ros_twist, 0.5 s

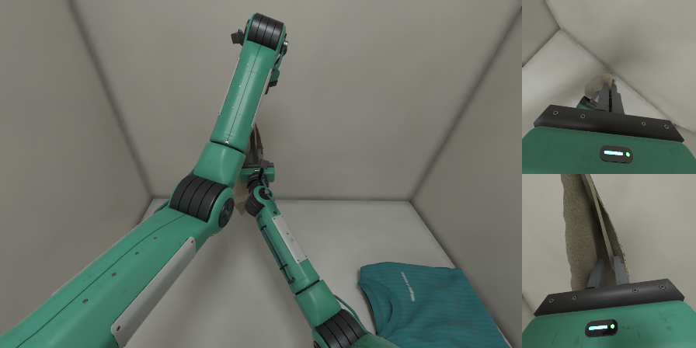R 812 20 1235, 98 8 17, 8 -100 -1, 19. L 798 31 1422, 49 19 -85, 48 -88 7, 3. Base. Head 0 38. Camera 144 0 1664, 79 0 -62, 0 -100 0

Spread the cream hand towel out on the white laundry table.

right_twist: {linear: {x: 0.002, y: -0.008, z: -0.020}, angular: {x: 0.00, y: 0.00, z: 0.00}}
right_gripper: {position: 0.025}
left_twist: {linear: {x: 0.000, y: 0.000, z: 0.000}, angular: {x: 0.00, y: 0.00, z: 0.00}}
left_gripper: {position: 0.000}
cmd_vel: {linear: {x: 0.000, y: 0.000}, angular: {z: 0.000}}
head: {pan: 0.00, tilt: 0.00}
